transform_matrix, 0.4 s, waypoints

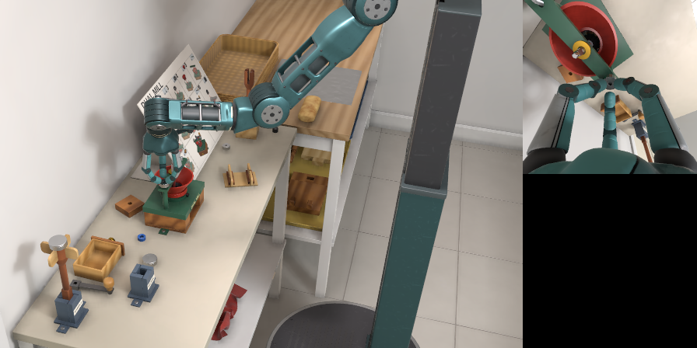R 542 148 174, -1 0 -100, -36 93 1, 14, tips 0 -15 152, 14 8 153, -13 8 153. Base. Camera -31 1494 1229, 18 -79 -58, -97 -25 4
matrix: -0.931 -0.365 -0.007 0.542 -0.365 0.931 0.004 0.148 0.005 0.006 -1.000 0.174; gripper: 0.014; thumb: 0.000 -0.015 0.152; index: 0.014 0.008 0.153; middle: -0.013 0.008 0.153
base: 0.000 0.000 0.000

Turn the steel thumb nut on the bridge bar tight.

matrix: -0.226 -0.974 -0.003 0.540 -0.974 0.226 0.001 0.146 0.000 0.003 -1.000 0.174; index: 0.014 0.008 0.152
